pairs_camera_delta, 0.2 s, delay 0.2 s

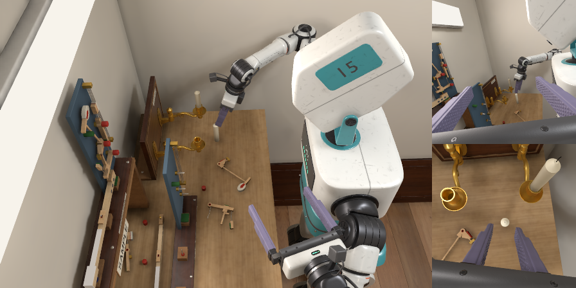R 18 -99 1563, -27 57 78, 25 -74 63, 44. L 148 134 931, -34 -66 67, 94 -27 21, 128. Base. Camera 1275, -6 -64 -77

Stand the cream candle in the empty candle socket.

R: position x=+2 y=+0 z=+5 rotation rx=+1.6 ry=-3.0 rz=-2.8 | L: position x=+0 y=+0 z=+0 rotation rx=+0.0 ry=-0.1 rz=-0.1 | base forward=+0 left=+0 turn_left=+0.0
